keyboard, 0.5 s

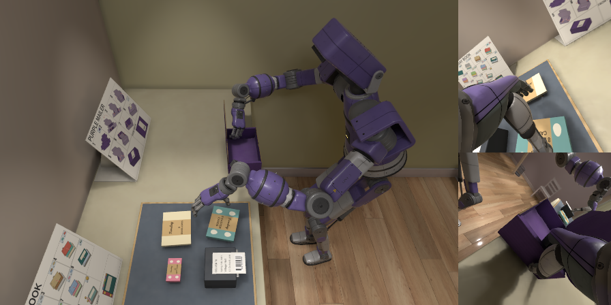R 44 1182 1194, -28 96 -5, 17 0 -99, 3, tips 15 41 123, 20 60 125, 4 59 125, -12 59 121. L -56 1101 718, 2 100 1, 98 -2 18, 96, tips 15 18 120, 21 -111 121, 4 -112 122, -13 -113 119. Base. Camera 2048, 1 74 67, 100 -1 0

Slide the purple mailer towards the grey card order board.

R> x3 B 73 70 -4.0
